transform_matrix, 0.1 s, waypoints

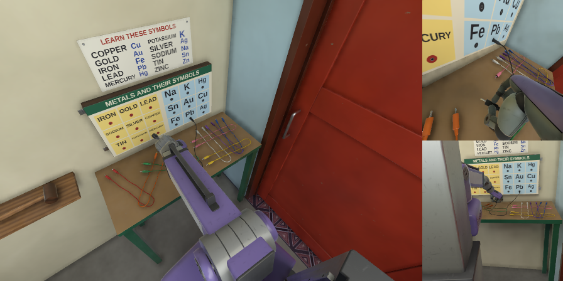R 605 -187 48, 29 14 -95, 8 -99 -12, 0, tips 18 37 104, 19 57 103, 7 32 72, -8 29 66, -17 31 57. Base. Camera 13 116 855, 48 -46 -74, -69 -72 0
matrix: 0.955 0.079 0.287 0.605 0.040 -0.989 0.139 -0.187 0.295 -0.121 -0.948 0.048; gripper: 0.000; thumb: 0.018 0.037 0.104; index: 0.019 0.057 0.103; middle: 0.007 0.032 0.072; ring: -0.008 0.029 0.066; little: -0.017 0.031 0.057
base: 0.000 0.000 0.000

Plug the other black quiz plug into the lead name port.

matrix: 0.964 0.165 0.208 0.597 0.125 -0.974 0.190 -0.184 0.233 -0.157 -0.960 0.050; thumb: 0.018 0.041 0.102; index: 0.020 0.054 0.102; middle: 0.007 0.032 0.071; ring: -0.009 0.029 0.064; little: -0.016 0.031 0.058
